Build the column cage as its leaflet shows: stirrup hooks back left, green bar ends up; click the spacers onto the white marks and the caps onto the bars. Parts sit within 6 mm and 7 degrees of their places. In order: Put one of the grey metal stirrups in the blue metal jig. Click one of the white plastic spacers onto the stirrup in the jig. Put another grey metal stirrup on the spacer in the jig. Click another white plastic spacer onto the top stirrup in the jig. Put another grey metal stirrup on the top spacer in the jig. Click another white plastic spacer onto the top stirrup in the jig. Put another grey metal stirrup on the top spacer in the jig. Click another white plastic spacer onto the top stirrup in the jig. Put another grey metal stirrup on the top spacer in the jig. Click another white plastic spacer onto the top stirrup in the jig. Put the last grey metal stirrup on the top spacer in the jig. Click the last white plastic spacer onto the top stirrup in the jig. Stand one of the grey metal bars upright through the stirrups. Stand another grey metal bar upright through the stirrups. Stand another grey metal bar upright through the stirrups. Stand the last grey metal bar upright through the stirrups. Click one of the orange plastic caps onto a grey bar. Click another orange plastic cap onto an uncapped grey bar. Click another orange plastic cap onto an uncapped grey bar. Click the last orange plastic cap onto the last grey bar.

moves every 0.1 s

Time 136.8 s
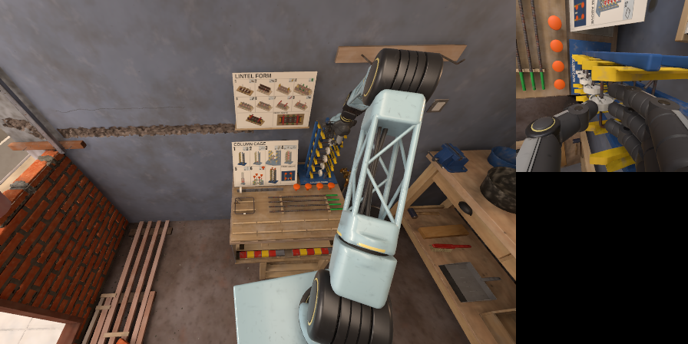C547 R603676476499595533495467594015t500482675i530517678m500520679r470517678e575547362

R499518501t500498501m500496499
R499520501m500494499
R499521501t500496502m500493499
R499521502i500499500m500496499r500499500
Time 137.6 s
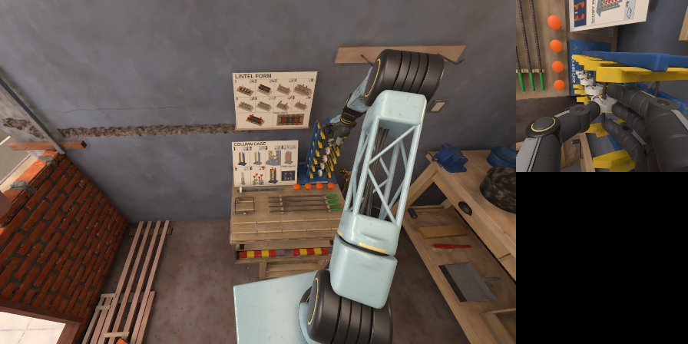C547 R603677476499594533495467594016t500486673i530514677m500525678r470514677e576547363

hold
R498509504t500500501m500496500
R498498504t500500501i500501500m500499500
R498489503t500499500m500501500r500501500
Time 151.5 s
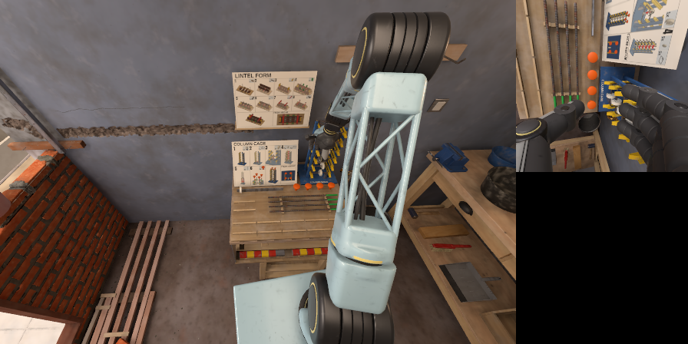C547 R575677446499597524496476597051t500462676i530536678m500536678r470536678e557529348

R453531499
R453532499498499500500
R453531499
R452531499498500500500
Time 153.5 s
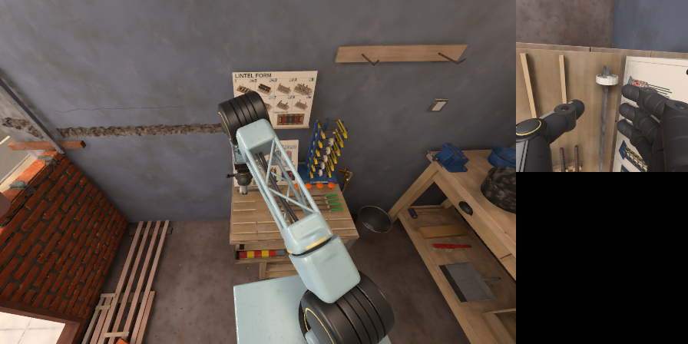C547 R478743445499597523496477597051t500462676i530536678m500536678r470536678e490575369

R471519511e475526498
R484510508
R493503503
hold
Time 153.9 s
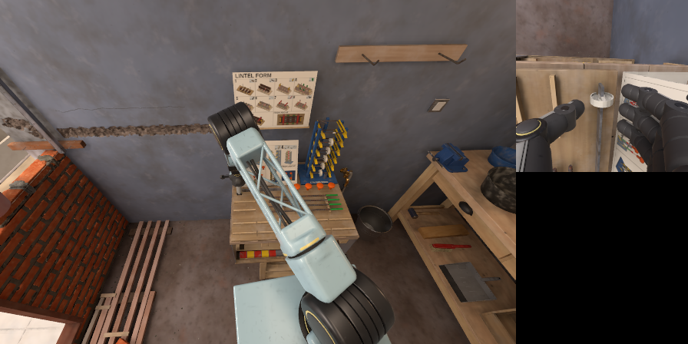C547 R472746448499597523496477597051t500462676i530536678m500536678r470536678e483583369

hold
hold
hold
R502500500
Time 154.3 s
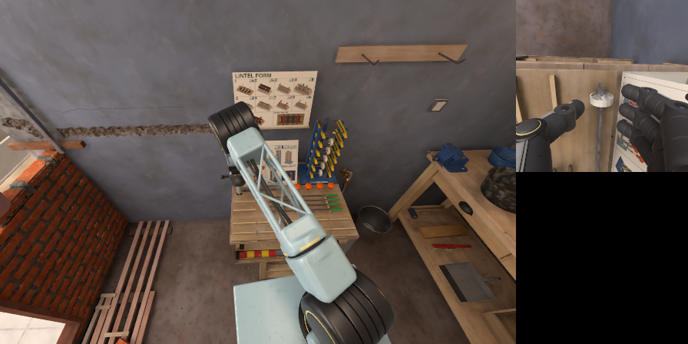C547 R472746448499597524496476597051t500462676i530536678m500536678r470536678e483582369

hold
R502500500
hold
R500499500
hold
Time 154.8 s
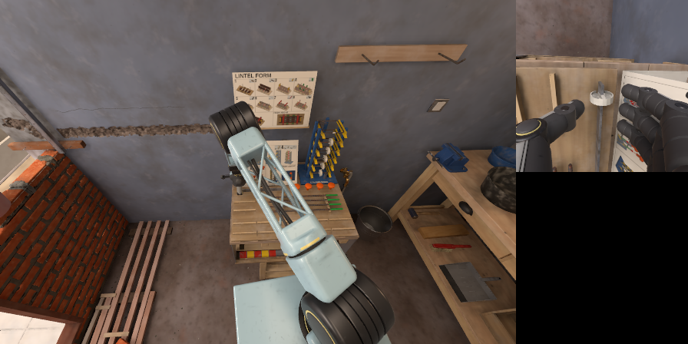C547 R472746448499597524496476597051t500462676i530536678m500536678r470536678e483582369

R500505502
R500516504
R500523505499499500500
R500524505
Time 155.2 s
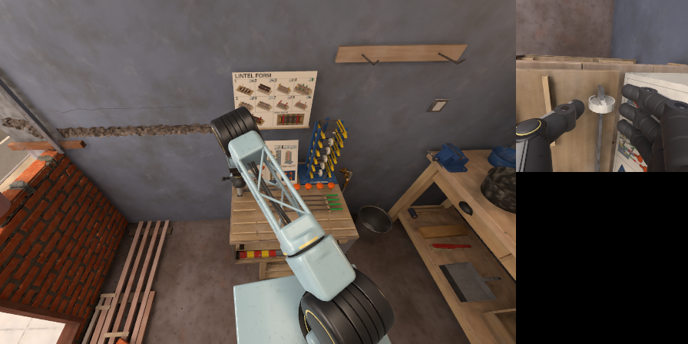C547 R472753450499597523495477597051t500462676i530536678m500536678r470536678e483587371

R500516504500500500500
R500508501
hold
hold
Rt500504500i500497500m500497500r500497500
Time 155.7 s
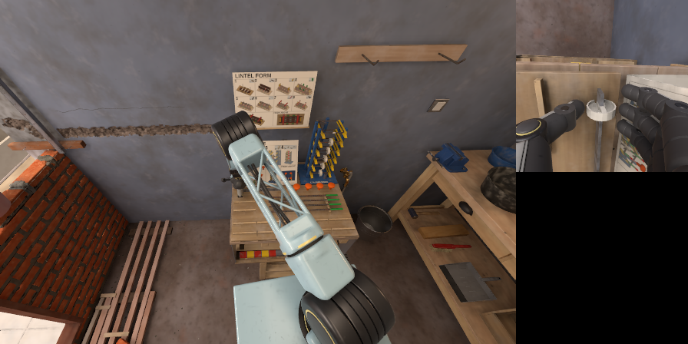C547 R472756450499597523495477597051t500462676i530536678m500536678r470536678e483592372

Rt500507500i500494500m500493500r500494500
Rt500510500i500490500m500490500r500491500
Rt500505500i500495500m500495500r500496500
Rt500500499i500496501m500501500r500496501
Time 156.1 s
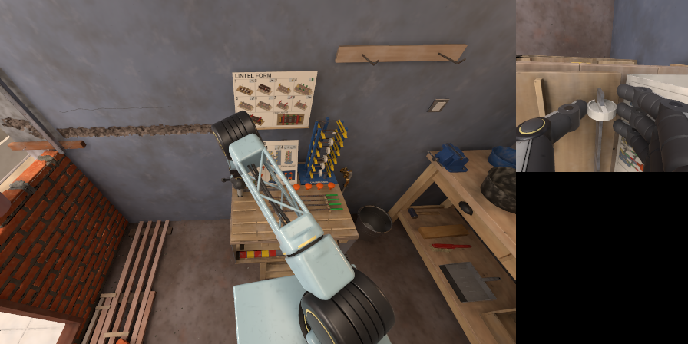C547 R472756450499597523495477597040t500467676i530529678m500531679r470529678e483591372

Rt500502499i500501500m500498499r500501500
Rt500506499i500499500m500496499r500499500
Rt500509498i500498499m500494499r500498499
Rt500511498i500496499m500494499r500496499
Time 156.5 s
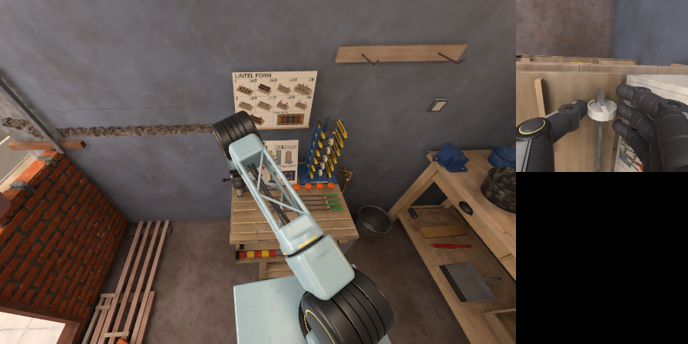C547 R472756450499597523495477597040t500468676i530528678m500531678r470528678e483591372

Ri500497499r500497499
Rm500493499
hold
Rt500508498m500492498
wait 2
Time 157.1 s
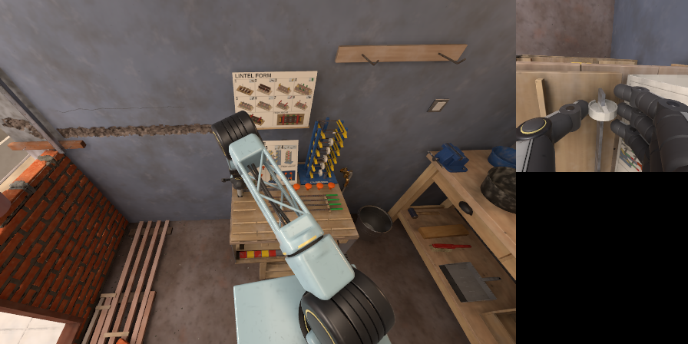C547 R472756450499597523495477597039t500469676i530525677m500531678r470525677e483591372

R500488501
R501476501
R502464501
R506459500
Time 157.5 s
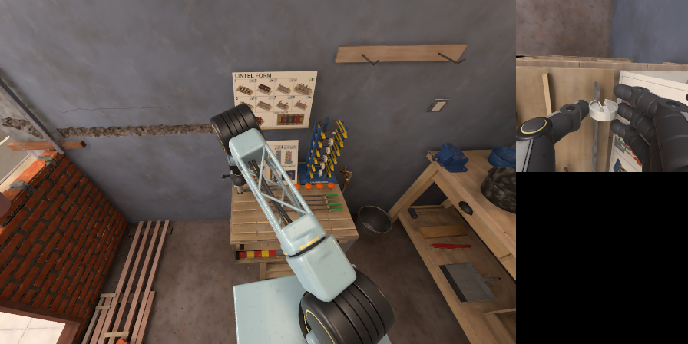C547 R473746450499597523495477597039t500470676i530525677m500532679r470525677e484585370

R518458499t500508498i500499500m500490498r500499500
R531459498
R540460498
R542460498499500500500
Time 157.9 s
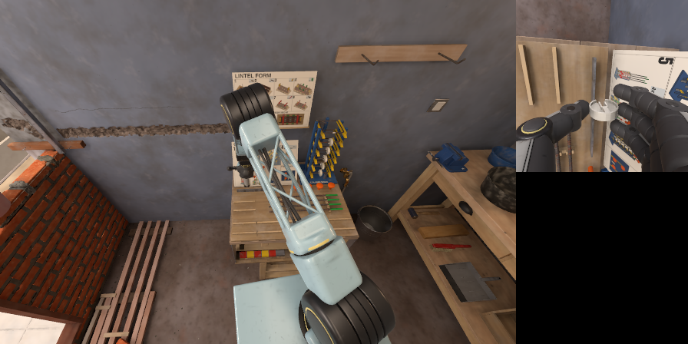C547 R485729449499597523495477597039t500470676i530525677m500533679r470524677e492569367

R543461497
R544461497498500500500
R545461497
R545461497
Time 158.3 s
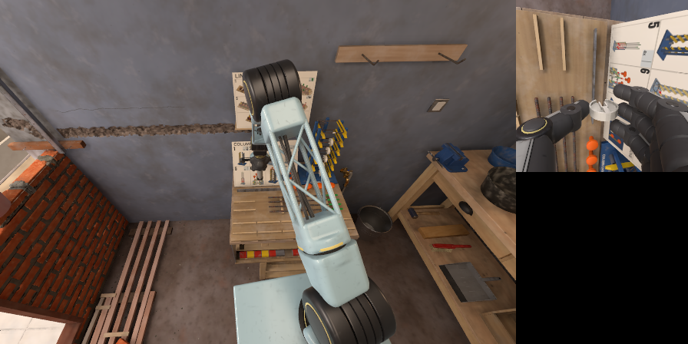C547 R504713448499598522495478597039t500471676i530524677m500533679r470524677e507554364

R545461497499500501500
R545461497
R545460498
R544461497500500501500
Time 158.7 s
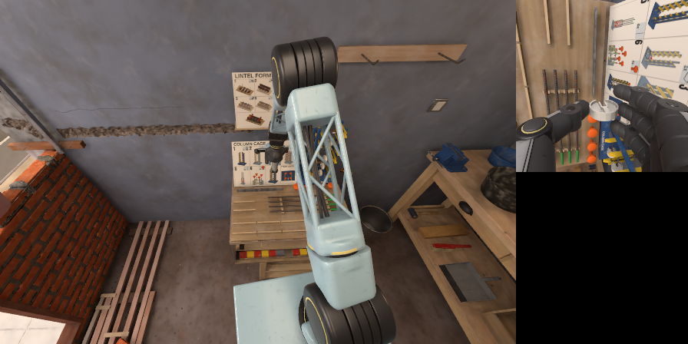C547 R522696447498598522495478597039t500471676i530524677m500533679r470524677e521542359

R543461497
R545461497
R544461497501500501500
R543461497e524479478
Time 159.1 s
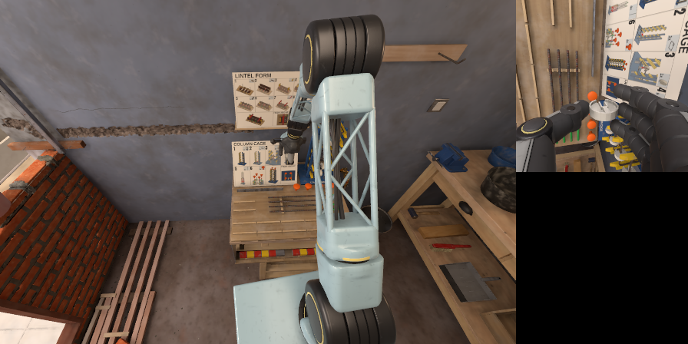C547 R540680445496597523496477597039t500471676i530524677m500533679r470524677e535531350

R544461496502500500500
R544461497
R546464497502501500500
R548467499
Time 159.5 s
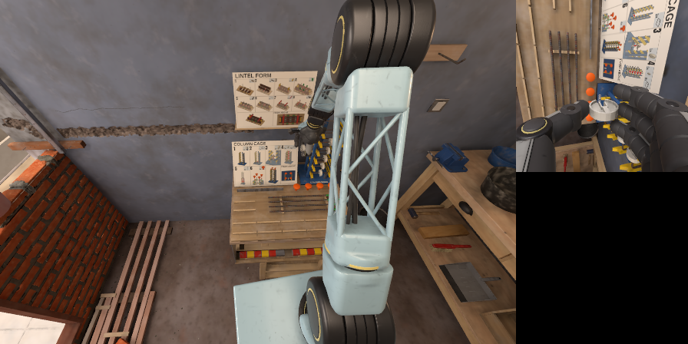C547 R559665444496596526496474596039t500471676i530524677m500533679r470524677e544523341

R551473500501500499500
R554478502502500499500
R556486504502500499500
R558492505501500499500
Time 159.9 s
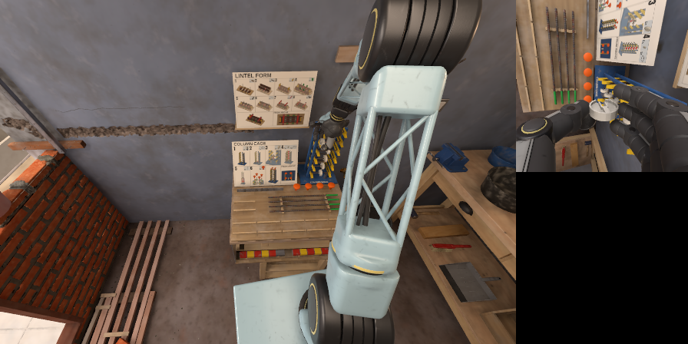C547 R581657446497596528496472596039t500471676i530524677m500533679r470524677e554521337

R557498507501500499500
R555499511501500499500
R544500521
R529500533501500499500
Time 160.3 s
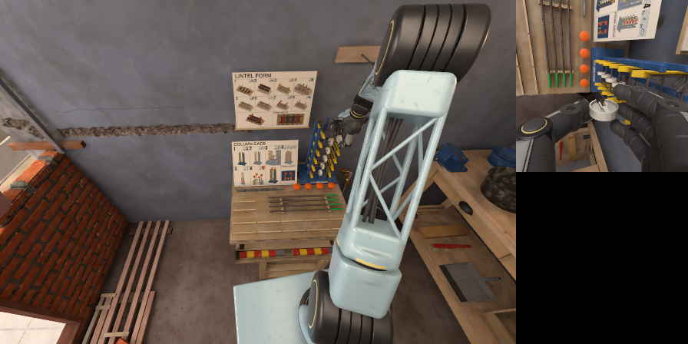C547 R601656452498596529495471596039t500471676i530524677m500533679r470524677e564526342

R512501547
R502500553
R498500548
R498500538
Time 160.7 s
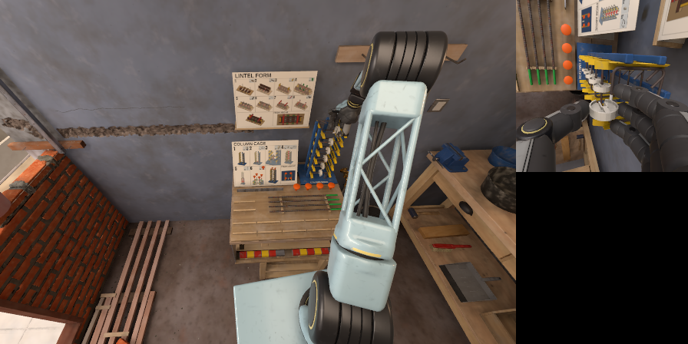C547 R603657472498596529495471596039t500471676i530524677m500533679r470524677e566537354

R499500521
hold
R499499500
R498499500
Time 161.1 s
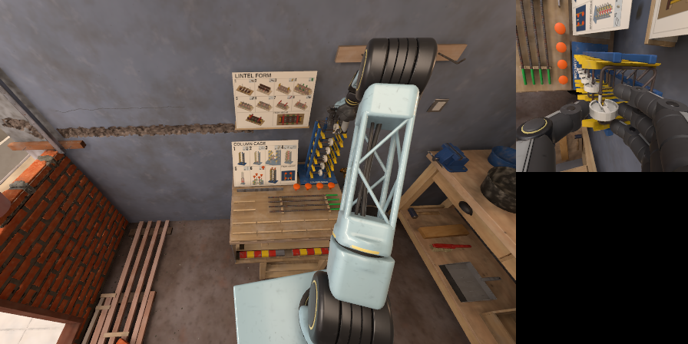C547 R603656476498596529495471595039t500471676i530524677m500533679r470524677e566540358

R498502501
R499510502
R500518503
R501521504
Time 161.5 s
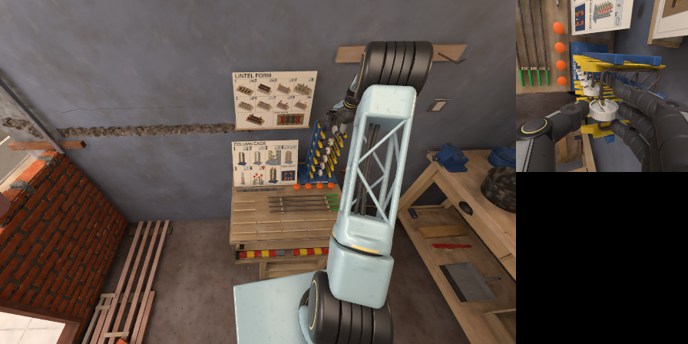C547 R602660476499596529495471595039t500471676i530524677m500533679r470524677e566542360

R502518502t500505499m500491498
R501510500t500502500m500497500
R500504500500500500500t500499500m500501500
Ri500501500r500501500
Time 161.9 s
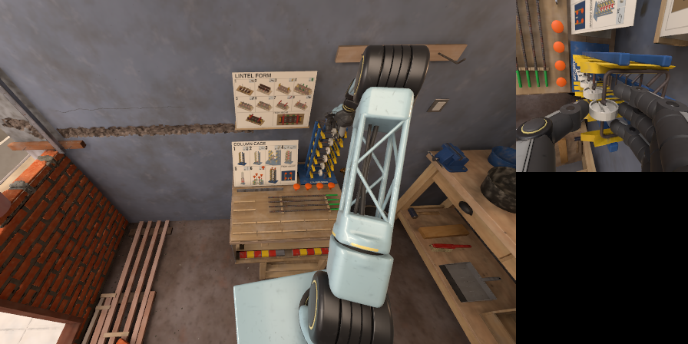C547 R603665477498596529495471595040t500470676i530524677m500533679r470524677e567544361

R500500500t500499500i500502500m500501500r500502500
Rt500499500m500501500
Rt500497500i500504500m500503500r500504500
Rt500493499i500507500m500505499r500507500
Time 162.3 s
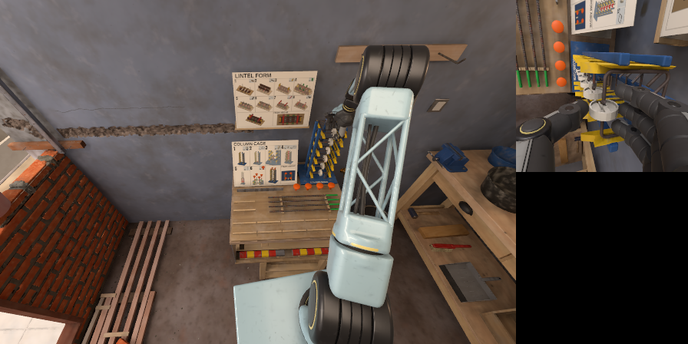C547 R603665477498596529495471596045t500468676i530527677m500536679r470527677e567544361

Rt500495500i500507501m500503500r500507501
Rm500500499
Ri500503501m500498500r500503501
Rm500497499
Rm500497500
Rr500501500
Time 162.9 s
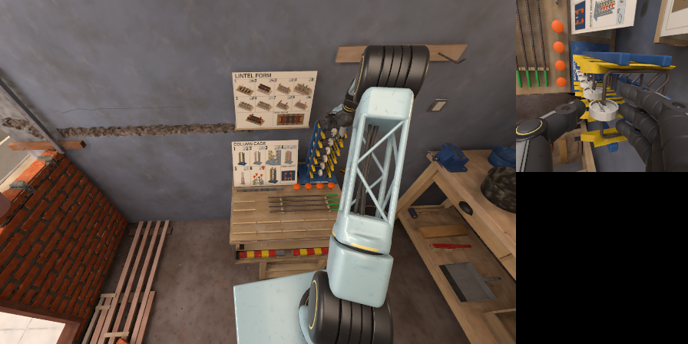C547 R603665477498596529495471596048t500463676i530534678m500535678r470534678e567544361

hold
hold
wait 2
R499500499
hold
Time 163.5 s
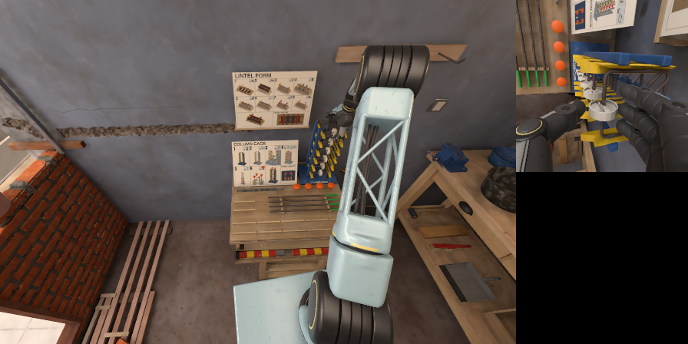C547 R603665477498596529495471596048t500463676i530534678m500534678r470534678e567544361

hold
hold
R500494499
R500487498501500500500t500502500i500498500m500498500r500498500
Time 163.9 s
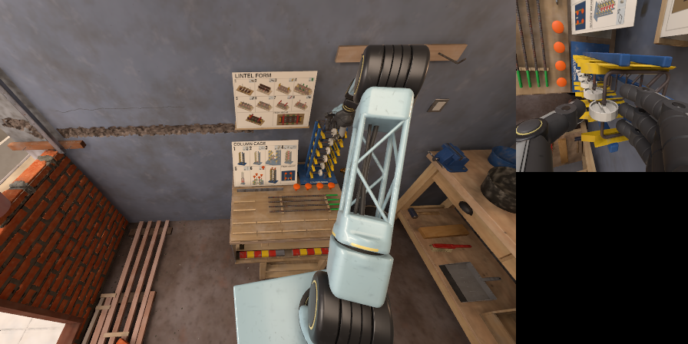C547 R603664477498596529495471596048t500463676i530534678m500535678r470534678e567544361

R500482497502500500500t500506500i500495500m500494500r500495500
R500483496t500509500i500491500m500491500r500491500e495490492
R500488498501500500500t500511500i500489500m500489500r500489500
R500494499t500512500i500489500m500489500r500489500
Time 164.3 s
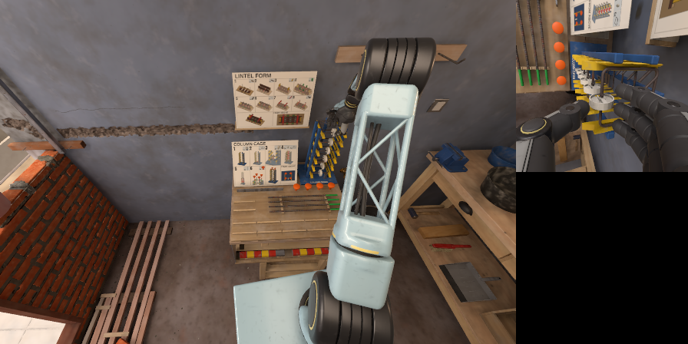C547 R603658476499595531495469595032t500471676i530526678m500526678r470527678e566540358

R499498500t500503499i500498499m500498499r500499499
R500499500t500514495i500493498m500493498r500493498
Rt500502500i500498500m500497500r500498500
Rt500503501i500497501r500497501
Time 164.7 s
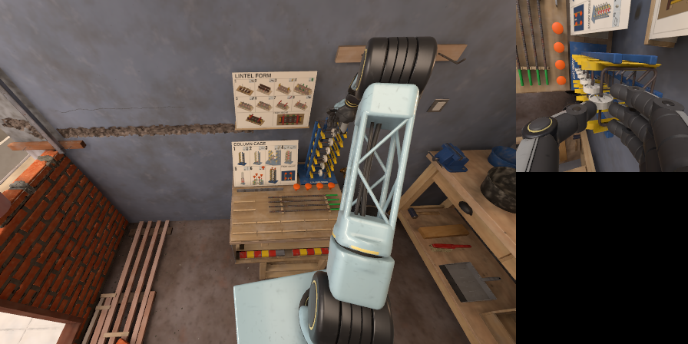C547 R603658475499595531495469595014t500482674i530519677m500519677r470520677e566540358

Ri500498501m500498501r500498501
Rt500507498i500496499m500496499r500496499
Rt500519492i500490496m500489496r500490496
Rt500499500i500500501m500499500r500500501
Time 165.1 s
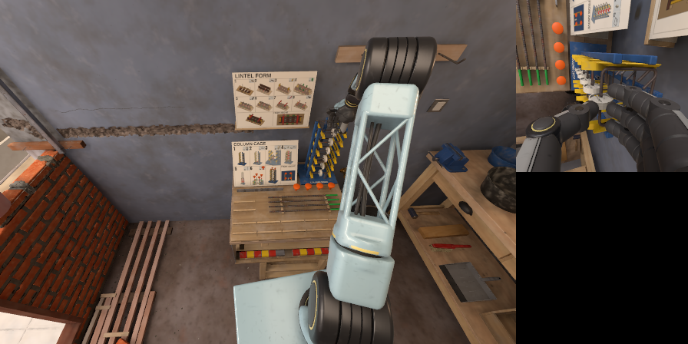C547 R603658475498595531495469595005t500486673i530515677m500514677r470515677e566540358

Rt500495502i500502501r500501501
hold
Rt500495502
R500502500
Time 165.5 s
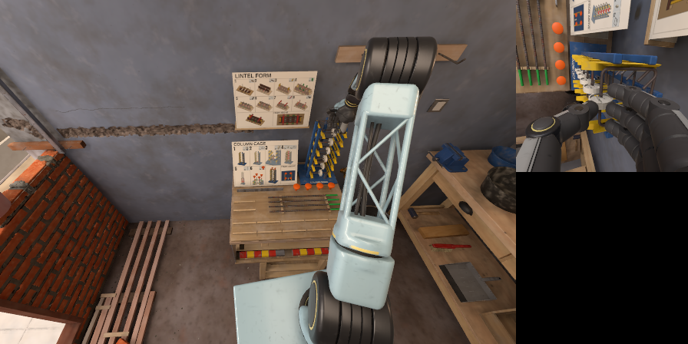C547 R603658475498595531495469595010t500482675i530516678m500516678r470516678e566540358

R500504501
R500506501m500501500
R500507501
R500510500
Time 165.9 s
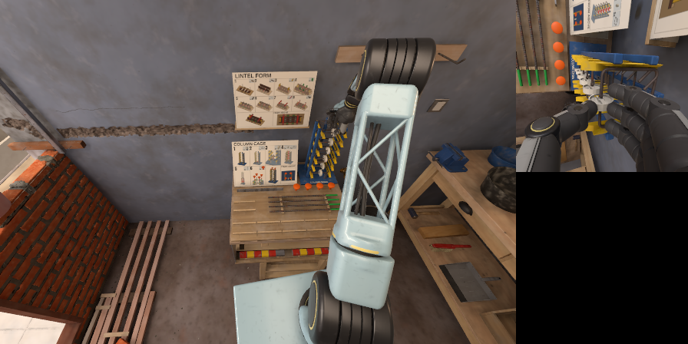C547 R603659476499595532495468595014t500481675i530516678m500518678r470516678e566541358

R500513500
R500516500t500499501m500497500
R500519501t500500501m500497499
R500520501t500502500i500498500m500495499r500498500
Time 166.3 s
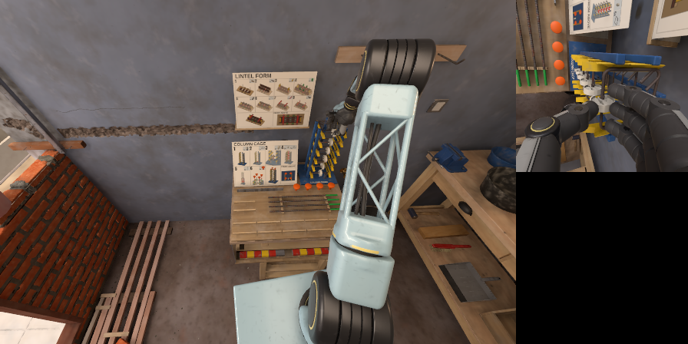C547 R603660476499595532495468594015t500483674i530516678m500522679r470516678e567541359

R500522502
hold
R499522503
hold
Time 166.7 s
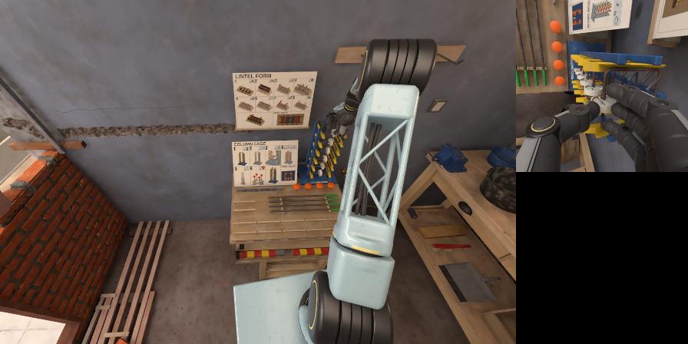C547 R603661476499594533495467594016t500485673i530515678m500524678r470514678e567541360

hold
R499510504t500500501m500494500
R499499504m500498500
R499490504t500499500m500501500
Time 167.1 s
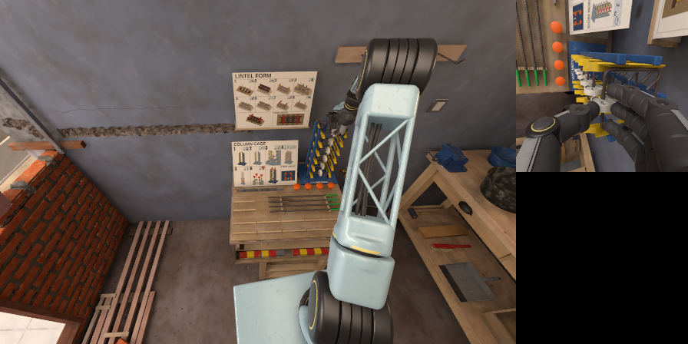C547 R602660475499595532495468595015t500484674i530515678m500522678r470514678e566540358

R499482500t500496502i500503500m500495499r500503500
R501480486500501500500t500496502m500495500
R504482471500502500500t500494502i500505501m500497500r500505501
R506492461498507502500t500493501i500507500m500504500r500507500
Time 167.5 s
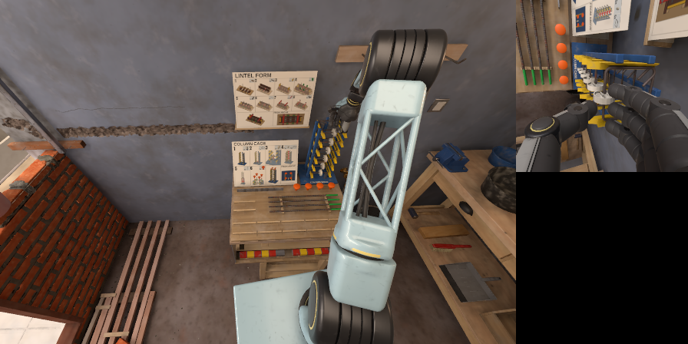C547 R603653470499595532496468595015t500480676i530517678m500519678r470517678e565535352

R506501459497512504500t500491500i500509500m500508500r500510500
R507510458496516505500t500489500i500511500m500511500r500511500
R508511457496517504500t500488500i500512500m500511500r500512500
R508512455496518504500t500487500i500512500m500512500r500512500
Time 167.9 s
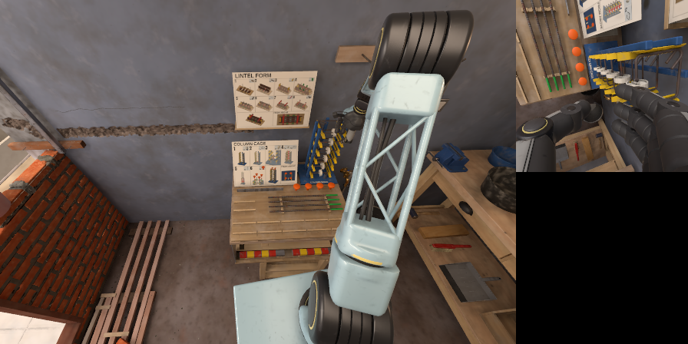C547 R606655453500596528518472594036t500469676i530529678m500529678r470529678e564528345

R508512456496518505500t500488500i500511500m500511500r500511500
R508512456496518505500i500508500m500508500r500508500
R509511457496518505500
R506510462496515504500
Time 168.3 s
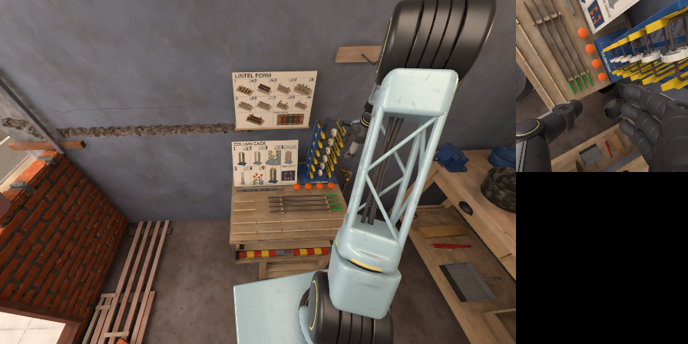C547 R609660434500597524543479588058t500459676i530540678m500540678r470540678e562523338

R505508471497512503500
R503505484498506502500
R502502494499502501500
hold
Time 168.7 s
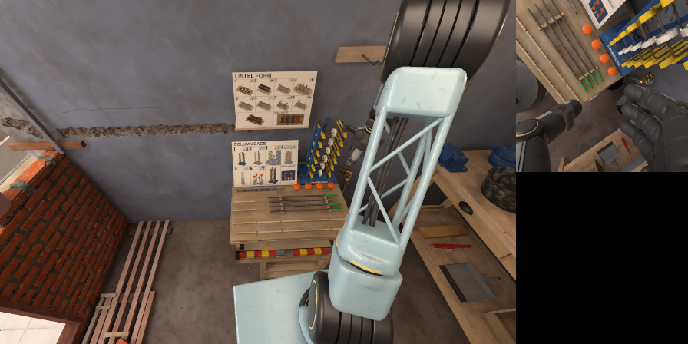C547 R611662426499598522553482583059t500458676i530540678m500540678r470540678e563522336

hold
hold
hold
Rt500497501i500505501m500503501r500505501
Rt500485504i500520502m500515503r500520502
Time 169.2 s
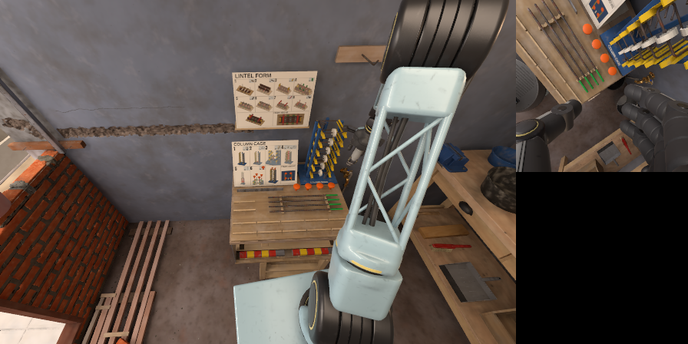C547 R611662426499598521553483583060t500457676i530541678m500541678r470541678e563522336

Rt500467504i500551498m500532503r500551498
Rt500456500i500569485m500538501r500569485
Rt500466498m500535497
Ri500531484r500531484
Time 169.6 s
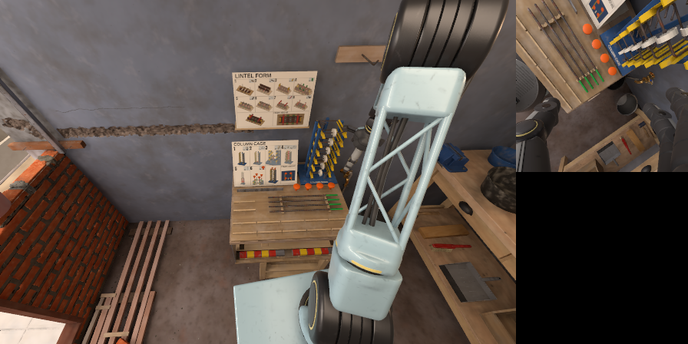C547 R611662426499598521553483583139t500418679i530607670m500580681r470607670e563522336

Rt500489496i500518487m500510497r500518487
hold
Rt500495498
R500502500499503500500t500501499m500497500
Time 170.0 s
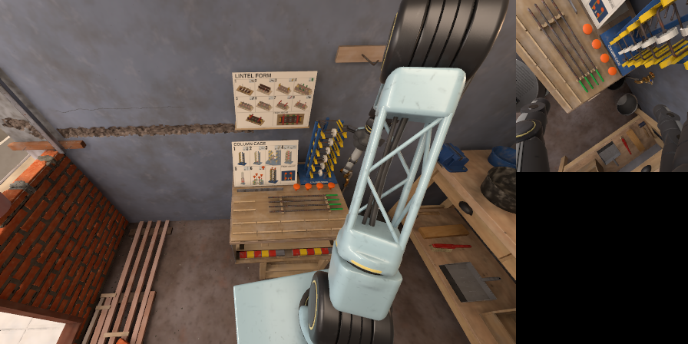C547 R611662426499598521553483583152t500409676i530625657m500590678r470625657e563522336

R502507501499508501500t500506500m500494500
R503513501498514501500t500509500m500491500
R504517500497517502500t500510499m500490499
R504518500497518502500t500510499m500490499e490512519
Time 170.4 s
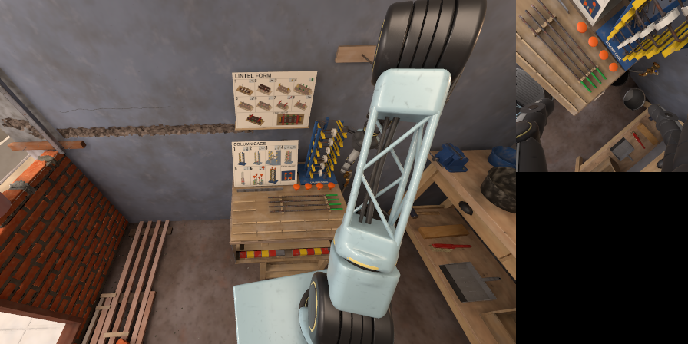C547 R612666426500598519565485575143t500416676i530625657m500582679r470625657e561525341

R505518501498519502500t500508500m500490500
R505518501498519501500t500507500m500490500
R505518501497519501500t500506500m500489500
R504518501497519502500t500507500m500488500
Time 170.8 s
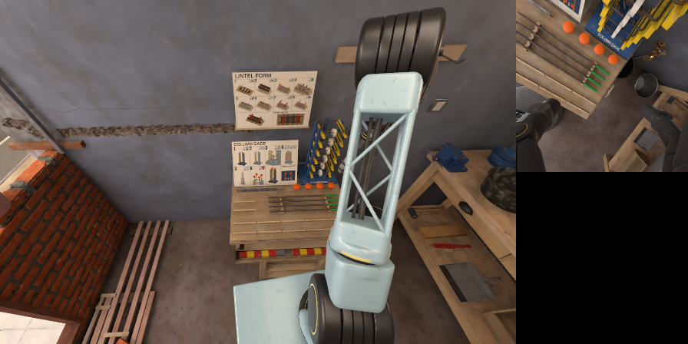C547 R614674427503599515585490552118t500426676i530625657m500567678r470625657e557530349

R504518500497519502500t500507500m500488500
R505518500498519501500t500508499m500489500
R504518501498519501500t500508500m500489500
R505518501498519502500t500509500m500489500
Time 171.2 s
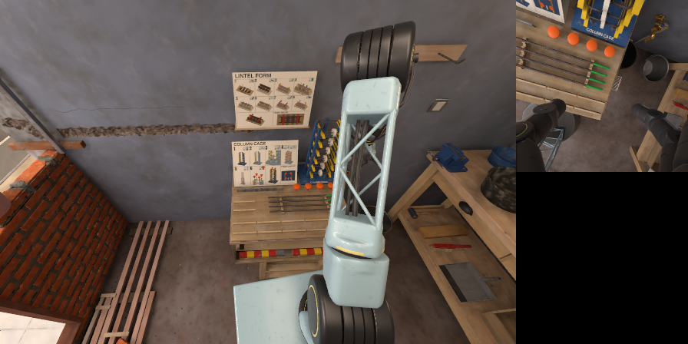C547 R616681427503599511595494530098t500434676i530625657m500555678r470625657e555536356

R504518501498519502500t500509500m500488500
R505518500497519502500t500509500m500488500
R504518500497519502500t500509500m500488500
R505518500497519502500t500509500m500488500
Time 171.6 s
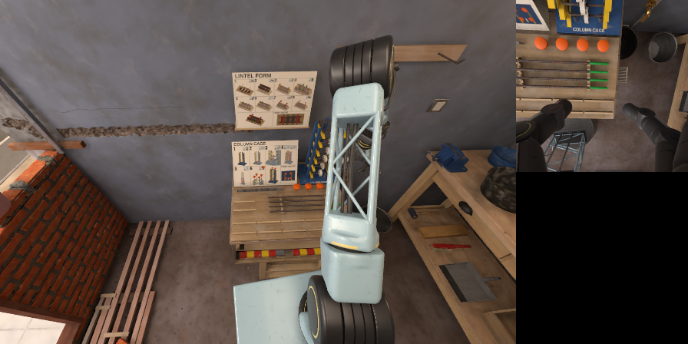C547 R618688427502600506600497503075t500443676i530625657m500541678r470625657e553544363

R505518500497519502500t500509500m500488500
R506517501497518502500t500510500m500488500
R505518502496518503500t500511500m500488500
R505518503496518503500t500512500m500488500
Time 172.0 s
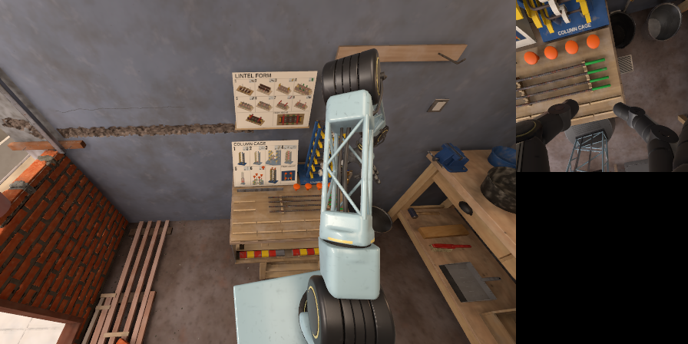C547 R620696427499600500596501473047t500455676i530625657m500525678r470625657e554552370

R506518503495518504500t500512500m500495500
R506517503494518504500t500512500m500495500
R506517504494518505500t500512500m500498500
R506517506494517506500t500513500
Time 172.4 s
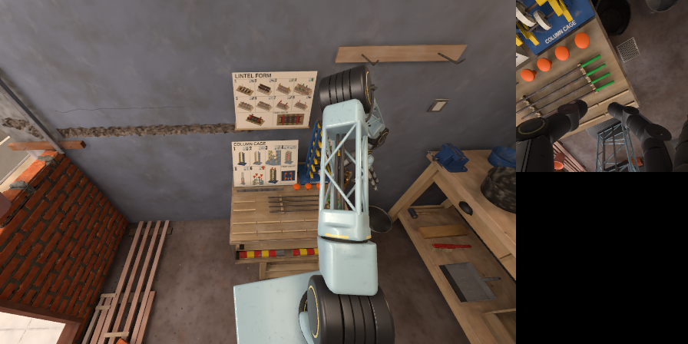C547 R622704429493599493585503448027t500468676i530625657m500518678r470625657e556563377

R507517506493517506500t500513500
R506517506493517506500t500507497i500498501m500488495r500498501
R506517505493517506500t500501500i500499500m500499500r500499500
R506516505493516506500t500502500i500500499m500502501r500500499
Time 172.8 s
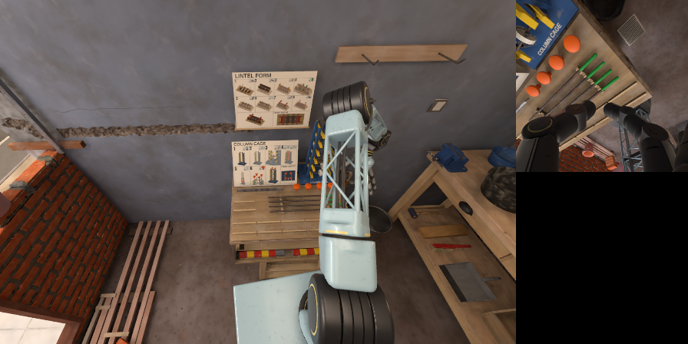C547 R624711431482597486570503428010t500478675i530623658m500511676r470623658e563576382

R507516505494516506500t500506499i500500501m500495499r500500501
R506517506494517506500t500514495i500497503m500482492r500497503
R506517505494517506500t500501500i500501500m500503500r500501500e520531506
R506517505494517506500m500509503
